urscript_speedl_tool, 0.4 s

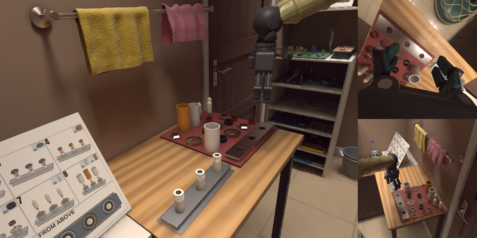R 264 266 755, 0 100 0, -30 0 -96, 88. Camera 1315, -2 41 91, 100 6 0

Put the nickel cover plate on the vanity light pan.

speedl(in_tool([-0.022, -0.060, 0.094, -0.01, 0.01, -1.40]), a=5)
rq_move(87)
